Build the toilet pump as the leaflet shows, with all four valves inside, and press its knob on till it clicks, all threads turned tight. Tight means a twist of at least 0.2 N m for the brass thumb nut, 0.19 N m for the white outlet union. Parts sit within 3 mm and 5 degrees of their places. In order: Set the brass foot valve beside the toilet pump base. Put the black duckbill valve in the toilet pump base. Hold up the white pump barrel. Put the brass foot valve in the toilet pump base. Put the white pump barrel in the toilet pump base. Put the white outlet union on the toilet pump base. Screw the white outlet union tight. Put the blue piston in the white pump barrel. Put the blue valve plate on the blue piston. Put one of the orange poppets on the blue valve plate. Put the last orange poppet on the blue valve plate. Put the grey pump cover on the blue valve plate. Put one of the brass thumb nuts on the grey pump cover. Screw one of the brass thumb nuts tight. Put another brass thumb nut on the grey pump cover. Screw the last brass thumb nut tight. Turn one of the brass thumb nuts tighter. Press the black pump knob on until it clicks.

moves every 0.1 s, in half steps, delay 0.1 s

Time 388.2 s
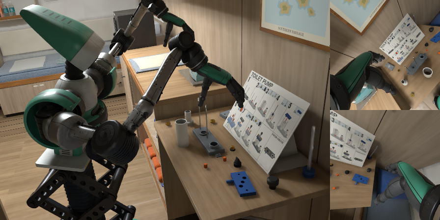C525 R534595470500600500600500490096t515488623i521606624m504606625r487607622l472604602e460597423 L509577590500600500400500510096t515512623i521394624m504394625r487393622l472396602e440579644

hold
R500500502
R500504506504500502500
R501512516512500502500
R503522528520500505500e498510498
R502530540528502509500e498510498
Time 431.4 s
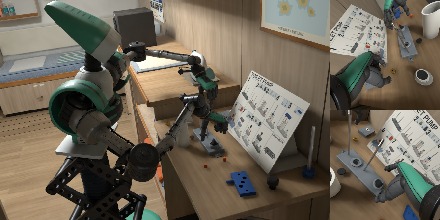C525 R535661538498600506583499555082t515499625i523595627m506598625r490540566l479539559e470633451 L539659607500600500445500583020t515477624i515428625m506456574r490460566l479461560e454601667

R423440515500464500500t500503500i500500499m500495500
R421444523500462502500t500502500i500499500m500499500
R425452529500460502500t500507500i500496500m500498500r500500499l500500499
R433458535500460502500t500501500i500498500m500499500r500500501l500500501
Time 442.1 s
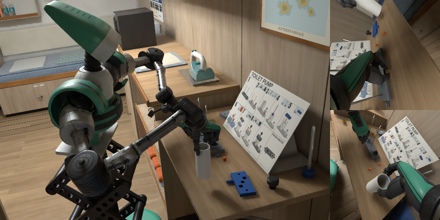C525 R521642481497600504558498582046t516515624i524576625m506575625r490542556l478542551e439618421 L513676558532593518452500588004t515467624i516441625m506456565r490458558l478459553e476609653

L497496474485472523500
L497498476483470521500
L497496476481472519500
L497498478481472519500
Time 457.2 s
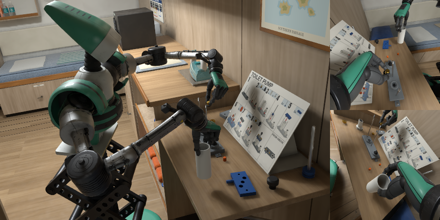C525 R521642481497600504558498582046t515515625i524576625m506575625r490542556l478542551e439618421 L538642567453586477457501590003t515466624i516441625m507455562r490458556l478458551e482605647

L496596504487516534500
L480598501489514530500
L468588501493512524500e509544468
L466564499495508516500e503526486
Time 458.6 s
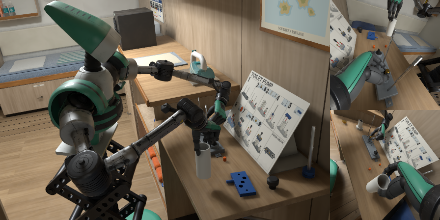C525 R521642481497600504558498582046t515515624i524576625m506575625r490542556l478542551e439618421 L530670568426563478473501596003t515466624i516441625m507455562r490458556l478458551e488621635

L500510502498500492500
L500510500498500492500
L500514500498500494500
L500516500
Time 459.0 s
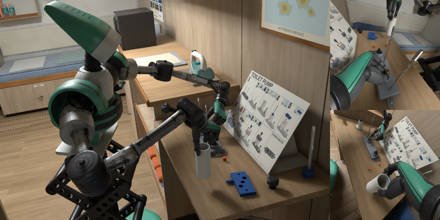C525 R521642481497600504558498582046t515515624i524576625m506575625r490542556l478542551e439618421 L531672568429567478473503596003t515466624i516441625m507455562r490458556l478458551e487621636

hold
L498504500
hold
hold
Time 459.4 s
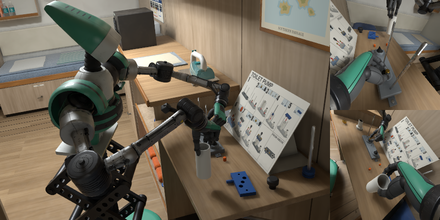C525 R521642481497600504558498582046t515515624i524576625m506575625r490542556l478542551e439618421 L531674568430567477473504596003t515466624i516441625m507455562r490458556l478458551e487622636

hold
L500500500500500498500
L500502500
L498502502500500496500
L498504502
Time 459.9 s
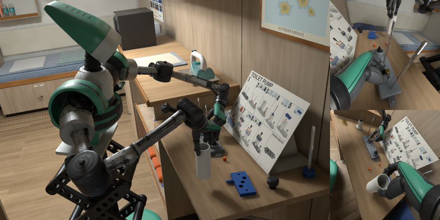C525 R521642481497600504558498582046t515515624i524576625m506575625r490542556l478542551e439618421 L530674568430568477473504596003t515466624i516441625m507455562r490458556l478458551e487622636

hold
L500502500
L500502500
hold
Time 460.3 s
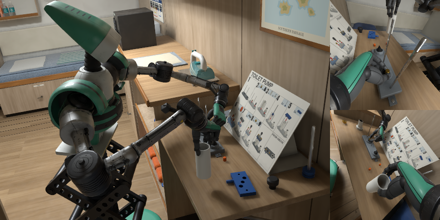C525 R521642481497600504558498582046t515515624i524576625m506575625r490542556l478542551e439618421 L530675569431569477473504596003t515466624i516441625m507455562r490458556l478458551e487622636

L500502500
L500504500
hold
L500500500
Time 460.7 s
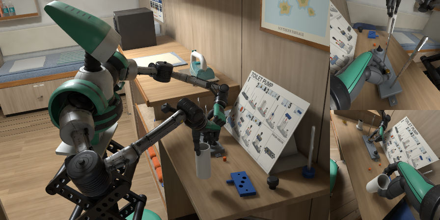C525 R521642481497600504558498582046t515515624i524576625m506575625r490542556l478542551e439618421 L530676569431569477473504596003t516466624i516441625m507455562r490458556l478458551e487623636

hold
hold
hold
hold
hold
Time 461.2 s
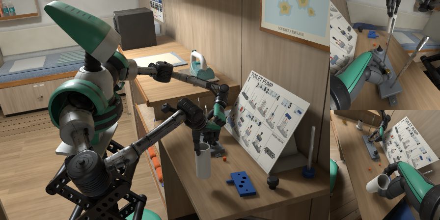C525 R521642481497600504558498582046t515515624i524576625m506575625r490542556l478542551e439618421 L530676569431569477473504596003t516466624i516441625m507455562r490458556l478458551e487623636

Lt499487496r500499499
L498498500t500494498i501507498r500499500
L498498500498500500500t500501500i500499500r500501500
Lr500501500
L500500500500500500500t501501500i500498500
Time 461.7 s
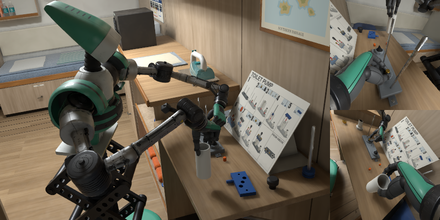C525 R521642481497600504558498582046t515515624i524576625m506575625r490542556l478542551e439618421 L530675569431569477473505596005t516467624i516440626m507455562r490458556l478458551e487623636

L500498500t500502500i500498500
L500496500t500503500i499497500
L500480500t500504500i500496500m500500501r500500501l500500501
L502464502t500503500m500501503r500501502l500501502
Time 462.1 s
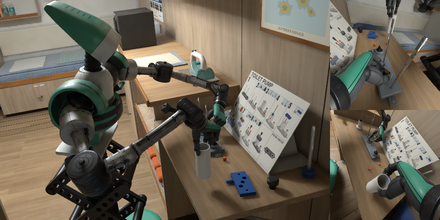C525 R521642481497600504558498582046t515515624i524576625m506575625r490542556l478542551e439618421 L530675568431569477473504596008t516469624i515437626m507455562r490458556l478458551e487623636

L516456509502496494500t499502500i500498500m500501504r500501506l500501503
L531460517504494488500m500501508r500501504l501502506
L547464536509490478500m500500505l501501504
L550470556511488472500m499500504r500500502l500500503
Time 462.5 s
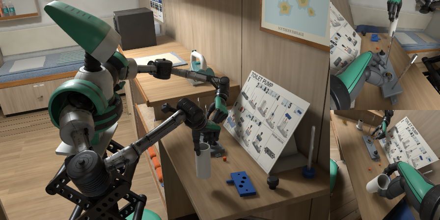C525 R521642481497600504558498582046t515515624i524576625m506575625r490542556l478542551e439618421 L536667572437575477470504595012t516472624i515434626m507456570r490460561l478460556e486618639

L535470575513486468500m499500502r500500502l500500502
L515468587515484469500m500500502r500500502e451462568
L496460596515484467500m500500502r500500502e431458581
L482456599515486467500m500500502r500500502l501500501e421460579
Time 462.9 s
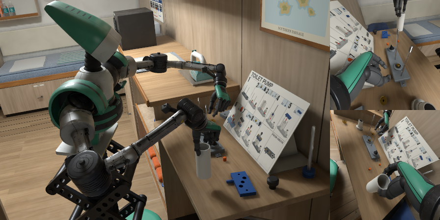C525 R521642481497600504558498582046t515515624i524576625m506575625r490542556l478542551e439618421 L542662586455587479461502592012t515472624i515434626m506456572r490460563l478460558e481613647

L476452599517486469500m500500502r500500502e413464573
L478450597517486471500m500500502r500500502
L484450595519486471500l500501501
L494448594519486471500
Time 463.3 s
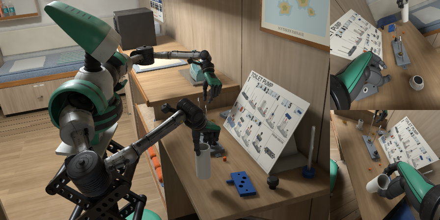C525 R521642481497600504558498582046t515515624i524576625m506575625r490542556l478542551e439618421 L539651609480597488452501588012t515472624i515434626m506456574r490460566l479460559e460605664

L505452584517488473500
L511462572515490477500
L508474552513492484500
L503484536508496490500
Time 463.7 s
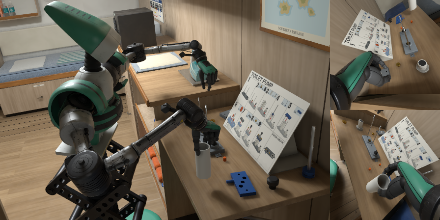C525 R521642481497600504558498582046t515515624i524576625m506575625r490542556l478542551e439618421 L541644623497600497446501584012t515472624i515434626m506456574r490460566l478461560e452602668

L497492520504498496500
L498496510
hold
L500498500502500500500
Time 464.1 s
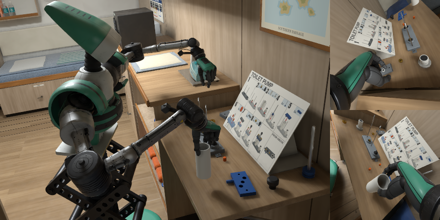C525 R521642481497600504558498582046t515515624i524576625m506575625r490542556l478542551e439618421 L541642627499600500444500583012t515472624i515434626m506456574r490460566l478461560e449602669

hold
hold
hold
R499496520
R498494542
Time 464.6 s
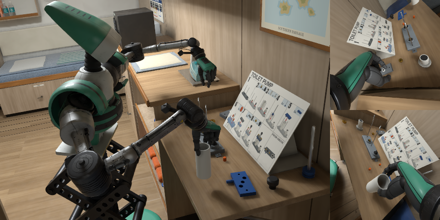C525 R521642482497600504558498582046t515515624i524576625m506575625r490542556l478542551e440618421 L541642627499600500444499583012t515472624i515434626m506456574r490460566l478461560e450602668

R497496570500502500500
R495500586
R486500600500504500500
R478500605500504500500
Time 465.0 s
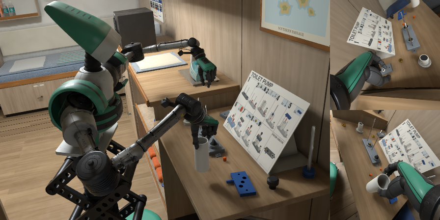C525 R520641496497600504559499581046t515515624i524576625m506575625r490542556l478542551e448622425 L541642627499600501444499583012t515472624i515434626m506456574r490460566l478461560e450602668

R474494609500506498500
R472488609e555508538
R474484609502504500500
R480484609502504500500
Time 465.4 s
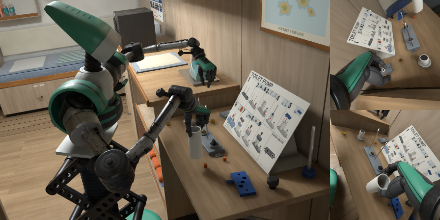C525 R515640518497600504561499579046t515515624i524576625m506575625r490542556l478542551e459624433 L541642627499600501444499583012t515472624i515434626m506456574r490460566l478461560e450601668

R490488610
R500490610500504500500
R512494611
R522500609
